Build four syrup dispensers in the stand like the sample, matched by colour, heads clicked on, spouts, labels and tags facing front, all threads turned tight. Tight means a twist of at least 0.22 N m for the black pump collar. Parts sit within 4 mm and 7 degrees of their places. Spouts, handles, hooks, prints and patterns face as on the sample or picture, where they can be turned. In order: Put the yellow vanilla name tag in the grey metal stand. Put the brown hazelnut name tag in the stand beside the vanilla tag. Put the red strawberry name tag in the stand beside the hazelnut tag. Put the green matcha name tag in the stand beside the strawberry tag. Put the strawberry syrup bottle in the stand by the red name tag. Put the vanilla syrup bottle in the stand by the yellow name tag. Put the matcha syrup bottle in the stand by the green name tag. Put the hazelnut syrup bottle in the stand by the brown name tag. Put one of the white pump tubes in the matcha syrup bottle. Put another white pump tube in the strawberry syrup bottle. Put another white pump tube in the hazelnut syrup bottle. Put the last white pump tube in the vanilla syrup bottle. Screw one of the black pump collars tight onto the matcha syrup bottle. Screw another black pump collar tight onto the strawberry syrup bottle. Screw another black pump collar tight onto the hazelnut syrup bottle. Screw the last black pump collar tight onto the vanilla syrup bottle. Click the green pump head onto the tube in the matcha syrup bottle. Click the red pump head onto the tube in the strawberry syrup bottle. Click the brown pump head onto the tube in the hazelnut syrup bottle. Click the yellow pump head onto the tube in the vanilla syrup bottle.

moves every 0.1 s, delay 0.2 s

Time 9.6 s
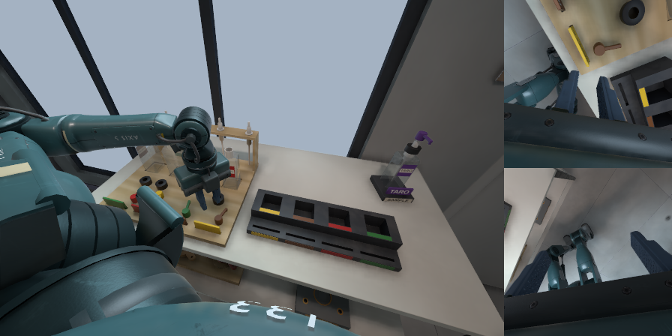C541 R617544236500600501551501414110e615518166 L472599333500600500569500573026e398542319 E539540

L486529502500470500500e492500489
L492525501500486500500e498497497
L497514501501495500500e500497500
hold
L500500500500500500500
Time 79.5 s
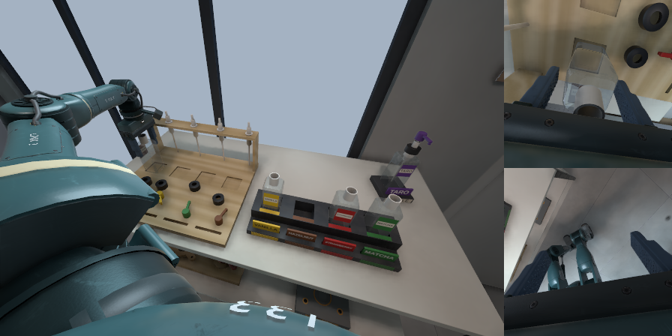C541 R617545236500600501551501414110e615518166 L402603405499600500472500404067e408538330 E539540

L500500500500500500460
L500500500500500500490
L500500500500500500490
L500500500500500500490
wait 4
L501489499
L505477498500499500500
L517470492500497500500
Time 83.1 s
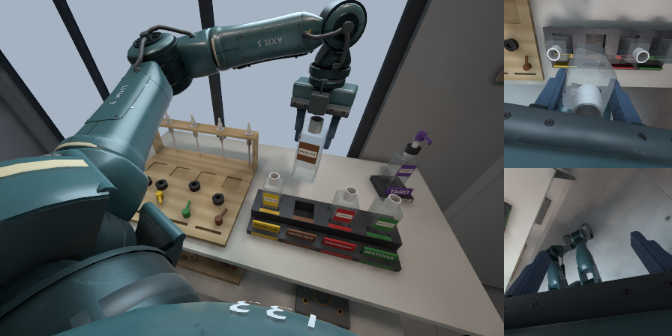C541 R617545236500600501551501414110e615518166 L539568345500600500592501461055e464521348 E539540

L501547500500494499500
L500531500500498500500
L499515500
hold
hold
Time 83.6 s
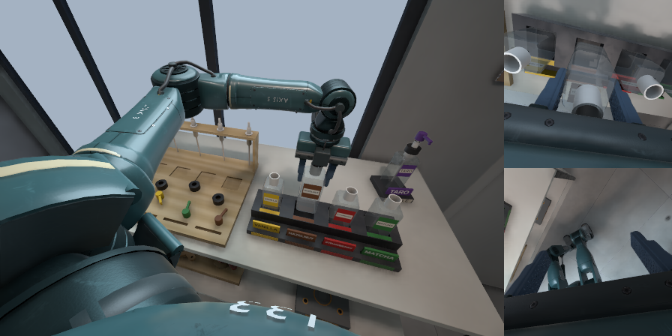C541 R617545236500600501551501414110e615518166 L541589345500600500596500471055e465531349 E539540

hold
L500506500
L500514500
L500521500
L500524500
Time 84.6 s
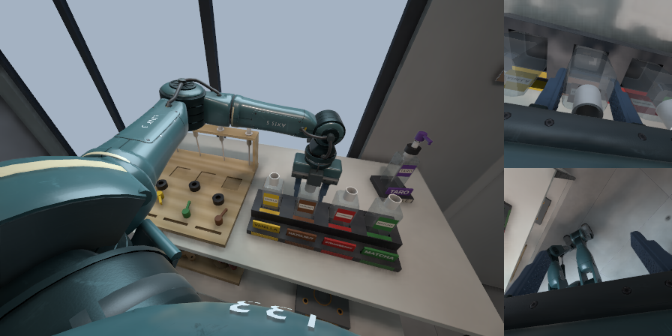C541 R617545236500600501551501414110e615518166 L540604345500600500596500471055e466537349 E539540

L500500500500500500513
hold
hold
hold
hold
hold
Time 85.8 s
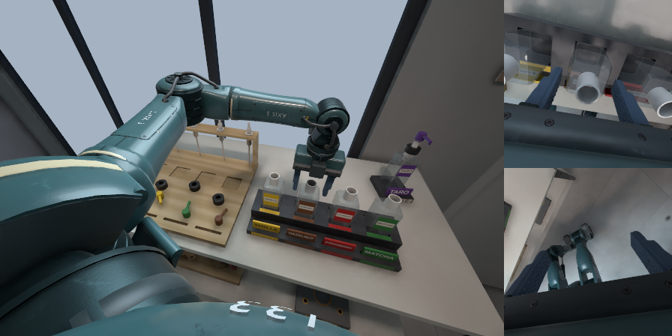C541 R617545236500600501551501414110e615518166 L540592345500600500596500471068e465531349 E539540

L476476536505500499500
L470479545507500498468
L467481549508500497500
L466483551509500498500
L466485551509500498500
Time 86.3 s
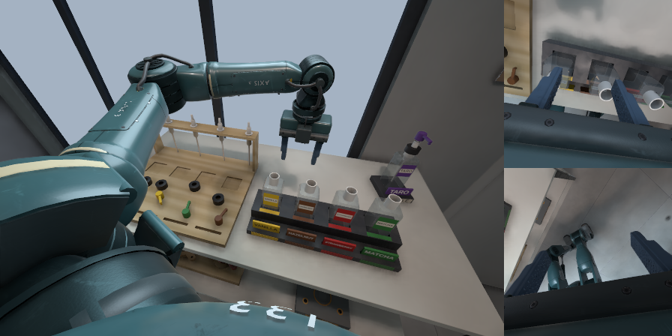C541 R617545236500600501551501414110e615518166 L529577363503600509596499471062e450527348 E539540

L466486551509500498500
L465488551509500498500
L466490551508500498500e480498494
L467494549507499498500
L471500543507499498500
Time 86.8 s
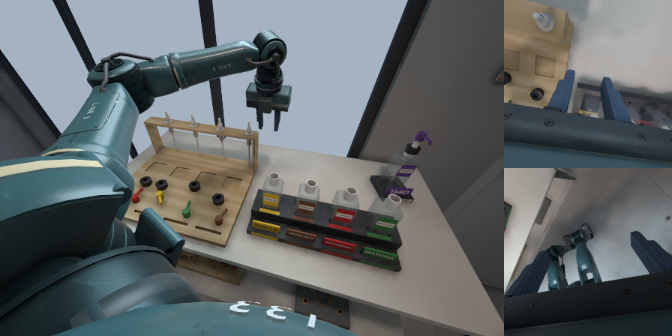C541 R617545236500600501551501414110e616518166 L510569391508596525596500471036e437527345 E539540

L481509529
L491514514502500499500
L497510505
L499504501
hold
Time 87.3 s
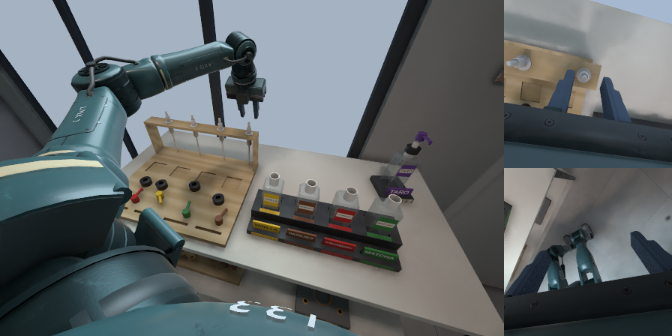C541 R617545236500600501551501414110e615518166 L498572407510594533596500472036e433529344 E539540

hold
L501515499500500501500
L501529499
L500531499
L499524500
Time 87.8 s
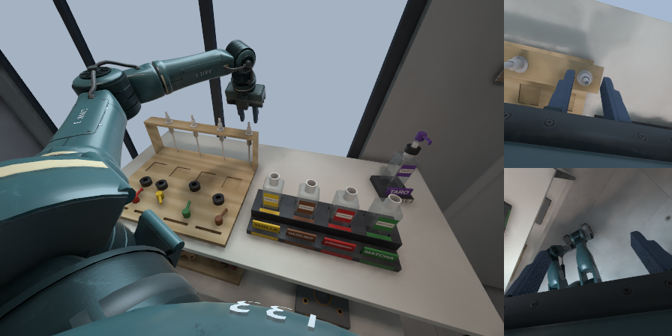C541 R617545236500600501551501414110e615518166 L499579407509594533596500472036e433531345 E539540

L500514500
hold
hold
L500499500500500500464
hold
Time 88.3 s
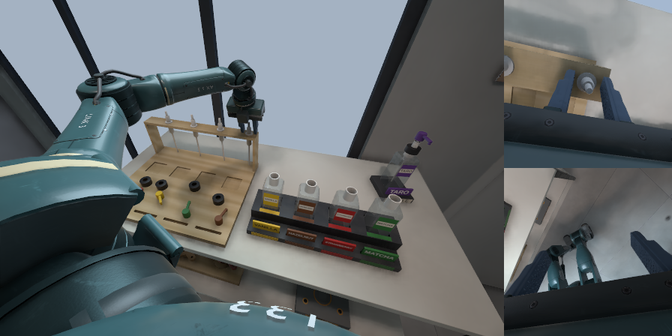C541 R617545236500600501551501414110e615518166 L499586407509594533596500472035e433534345 E539540

hold
hold
hold
hold
hold
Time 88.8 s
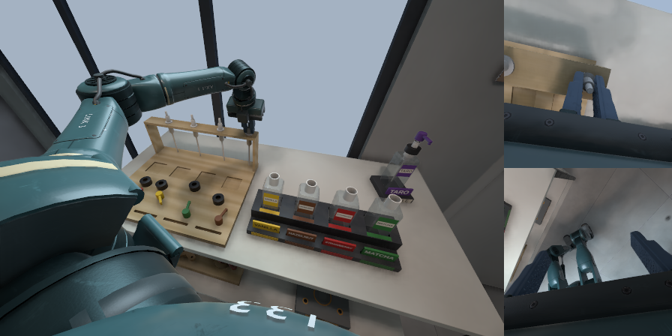C541 R617545236500600501551501414110e615518166 L499585407509594533596500472014e433534345 E539540

hold
L500487500
L500471500
L500454499
L500443500e506480500
L500437500e509476500
L501439499
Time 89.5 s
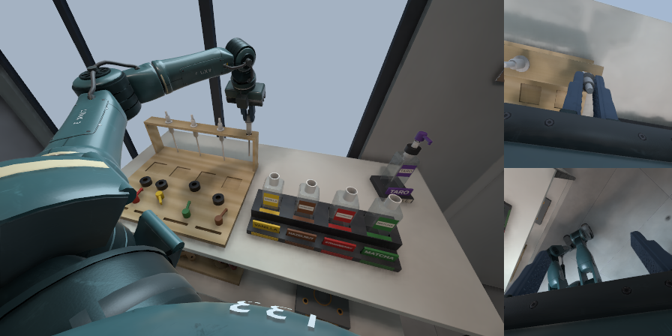C541 R617545236500600501551501414110e616518166 L499563407509594533596500472014e434528345 E539540

L505449497500501500500
L511463492500502500500
L523475481500504500500
L536484471500508500500
L545491464501512500500
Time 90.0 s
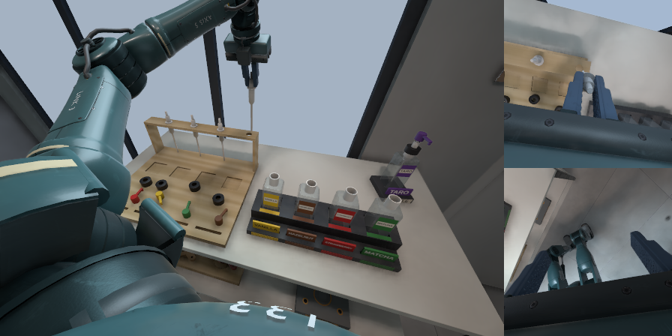C541 R617545236500600501551501414110e616518166 L506541401511594532594500467014e441518345 E539540

L549495460500514500500
L551498459499515500500e523492501
L551499458499515500500
L551499458500515500500
L551500458500515499500
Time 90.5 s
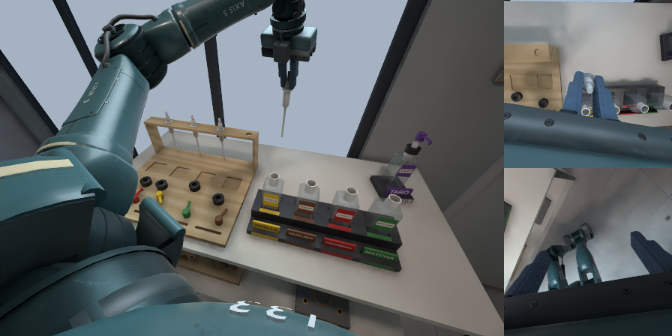C541 R617545236500600501551501414110e615518166 L531539381518594529584501445014e453514346 E539540

L551500458500515499500
L550500458500514500500
L550499459500514500500
L551500459500515499500
L551501458500515499500e541495487
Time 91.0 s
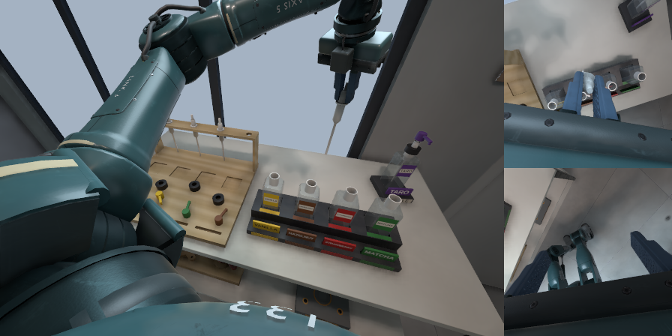C541 R617545236500600501551501414110e615518166 L559539358526594523565501424014e473512344 E539540

L550503458500515500500e542495483
L548506460500513500500
L544511463500511500500
L530516474500507499500
L516518487500503499500
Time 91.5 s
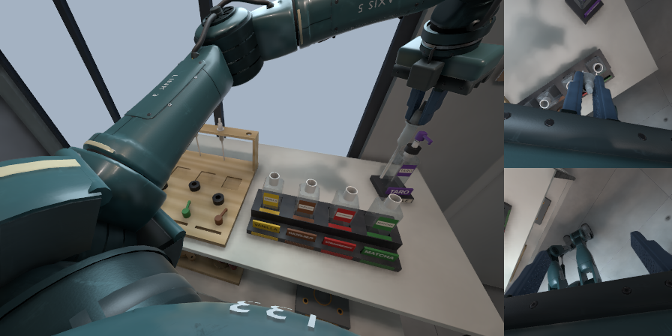C541 R617544236500600501551501414110e615518166 L585542335530594515543501410014e497510335 E539540

L505512496
L501504499
hold
hold
hold
L499513501
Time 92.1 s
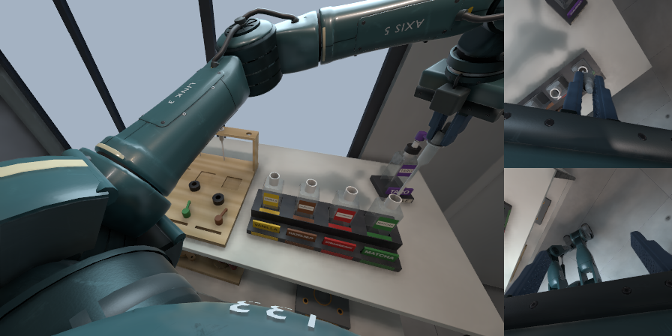C541 R617544236500600501551501414110e615518166 L590547331532594514541500409014e500513334 E539540

L499528501
L500544501
L500552501
L500550500
L500542500
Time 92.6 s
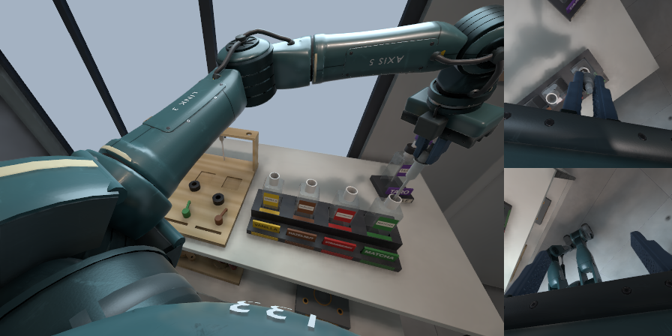C541 R617544236500600501551501414110e615518166 L589567332531594514541500409014e499521337 E539540

L500537500
L500533500
L500526500
L500519500
L500509500
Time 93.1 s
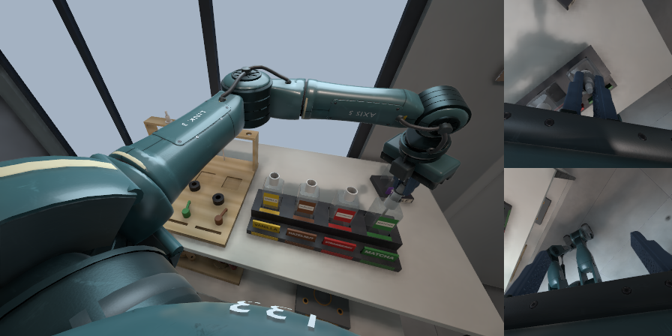C541 R617544236500600501551501414110e615518166 L589584332531594514541500409014e498531339 E539540

L499503499
hold
L500500500
hold
L500500500500500500516
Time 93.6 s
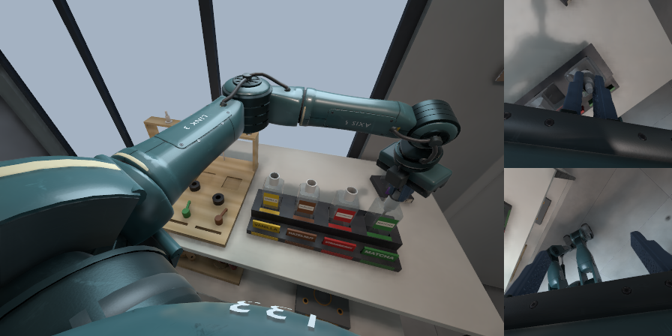C541 R617544236500600501551501414110e615518166 L589586331532594514541500409014e498532339 E539540

L500500500
hold
hold
hold
hold
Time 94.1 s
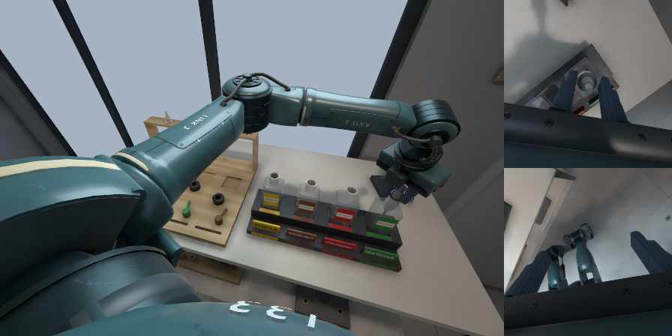C541 R617544236500600501551501414110e615518166 L589586332532594514541500409030e498532339 E539540

L500487500
L499473501
L495466503
L489466508500499500500
L477473517500495501500
L464483526500492501500
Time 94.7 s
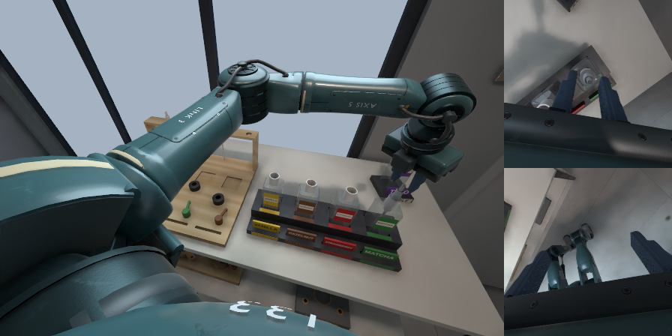C541 R617544236500600501551501414110e615518166 L587573333532594515541500409030e496526340 E539540

L454490533499489500500
L449493536499487500500e452495515
L448495537500486500500e452495511
L448498538500485500506
L448499538500485500500
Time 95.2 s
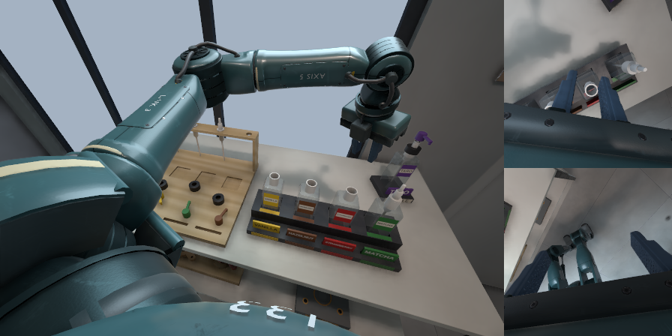C541 R617545236500600501551501414110e616518166 L563567351528594520560500420030e473523347 E539540

L448498538500485501500
L447498537500486501500
L447498537500486500500
L448498537500485500500
L448498537500485501500e465503493
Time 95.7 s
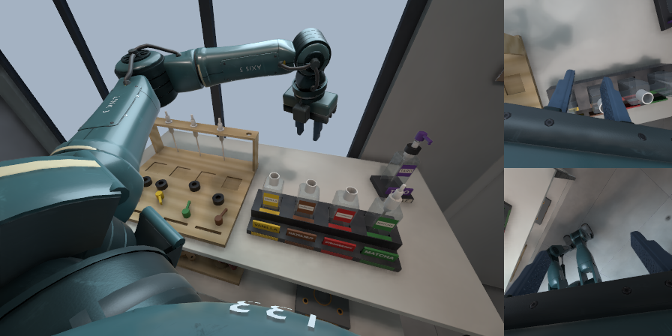C541 R617545236500600501551501414110e615518166 L533566372521594527580499440036e448525348 E539540

L448498537500485501500e469501492
L447499537500485501500e471502491
L447499537501486500500
L447498537501486500500
L447499537500485500500
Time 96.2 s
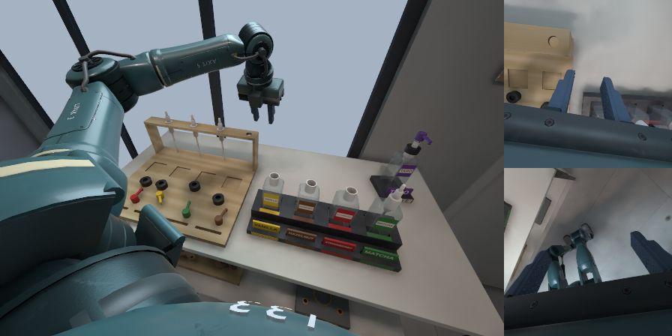C541 R617545236500600501551501414110e615518166 L501565395512594533594500467036e430527343 E539540

L448502536500485500500
L450506535500488501500
L454511532500490501500
L468516522501494500500
L484518511501498500500
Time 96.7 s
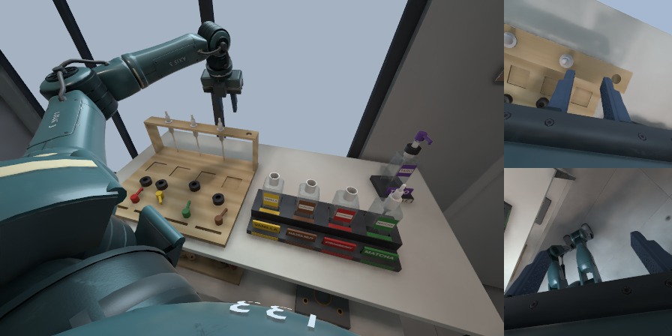C541 R617545236500600501551501414110e615518166 L476567412504594534599500488036e423530340 E539540

L495511504
L499504501
hold
hold
L501514500
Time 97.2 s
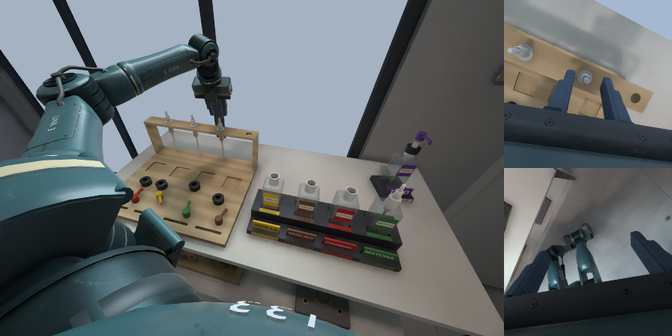C541 R617545236500600501551501414110e615518166 L472572415503594535600500490036e422532339 E539540

L501528500500499500500
L500531500e499504500
L500525500500500500500
L501513499
L500504499
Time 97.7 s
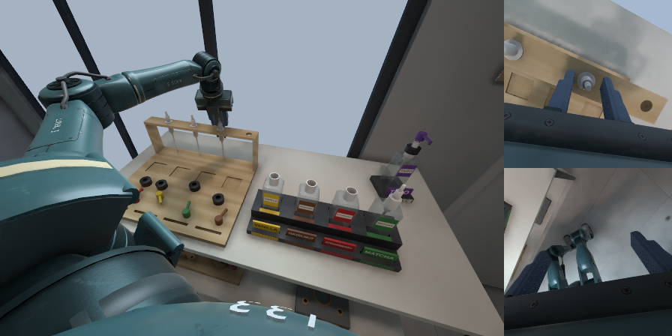C541 R617545236500600501551501414110e616518166 L472584415503594534600500491036e421534339 E539540

hold
L500500500500500500464
hold
hold
hold
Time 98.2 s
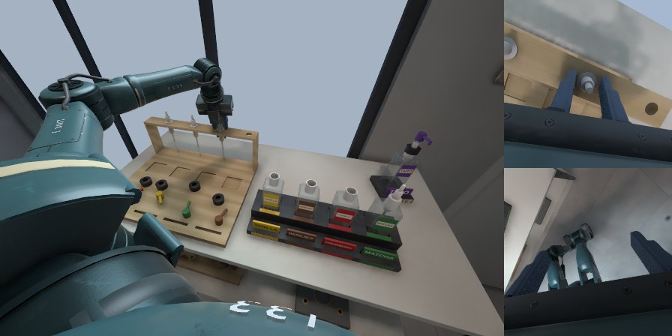C541 R617545236500600501551501414110e615518166 L472586415503594534600500491023e421534339 E539540

hold
hold
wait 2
L500485500
L500469500
L500453500
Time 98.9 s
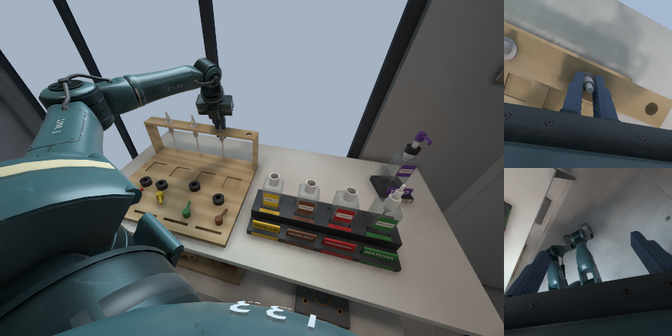C541 R617545236500600501551501414110e615518166 L472585415503594534600500491014e421534339 E539540

L500443500
L500437500
L501438500e514479504
L506450496e514479503
L512463490500502500500
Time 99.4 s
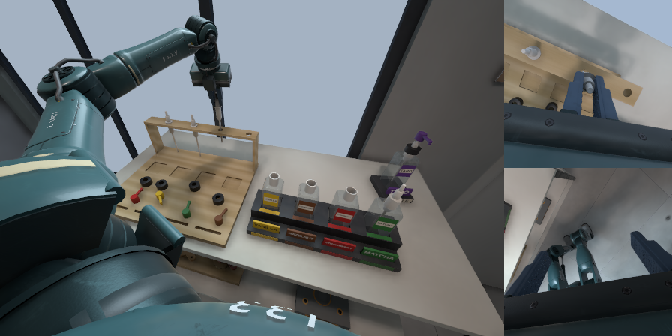C541 R617545236500600501551501414110e615518166 L472556415503594534600500491014e426525341 E539540

L525476480500506500500
L538485470500510500500
L547492463500513500500
L550496460500515500500
L552498459499515500500
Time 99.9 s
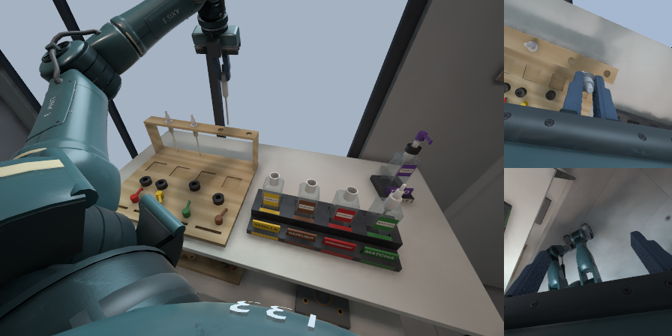C541 R617544236500600501551501414110e616518166 L485539404507594534598500480014e430520342 E539540

L552499458499516500500
L552500458500516500500e519490504
L552500458500516500500
L552500458499516499500
L552500458499516499500
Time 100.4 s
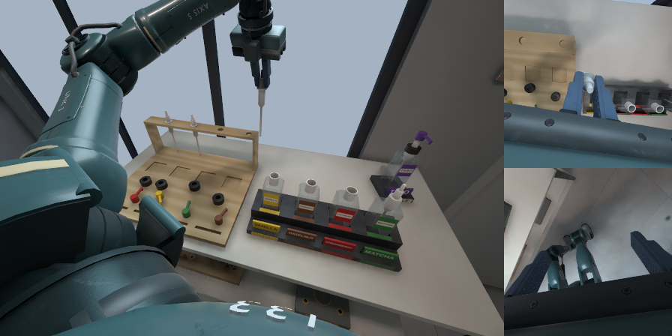C541 R617545236500600501551501414110e616518166 L517539379517594530586501449014e440516344 E539540

L552500458500516500500
L552500457500516500500
L551501457500515500500
L551502458500515499500
L550506460499514499500e540495495
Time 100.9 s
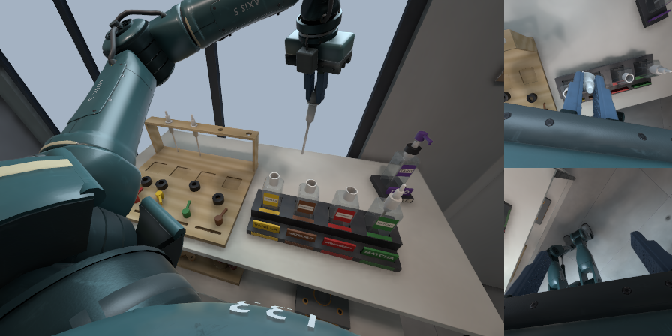C541 R617545236500600501551501414110e615518166 L542539357524594524569501428014e461513346 E539540

L545511463499513500500e538496493
L531516474500508500500
L516519486
L506512495500501499500
L501504499
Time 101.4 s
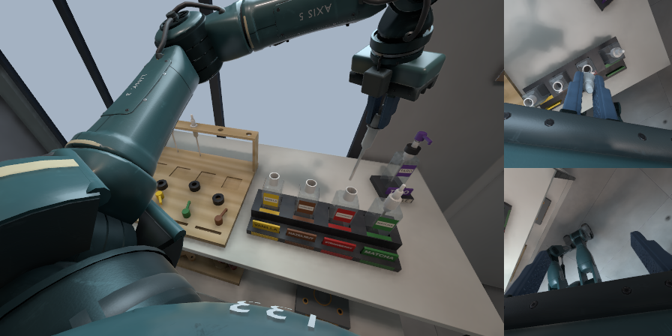C541 R617545236500600501551501414110e615518166 L565545339529594518553500415014e477512343 E539540

hold
hold
L500513501
L500528501
L499543501
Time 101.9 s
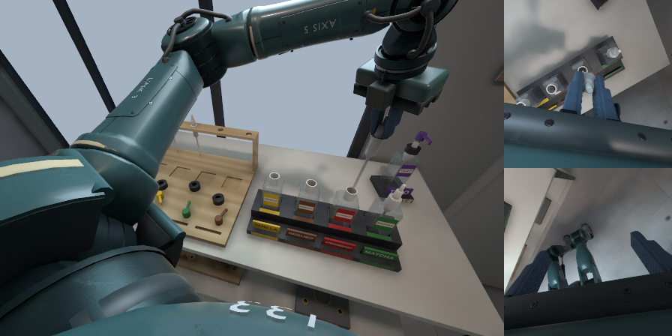C541 R617545236500600501551501414110e615518166 L566549338529594518552500415014e478514344 E539540

L499551501
L500550500
L500543500
L500537500
L500533500
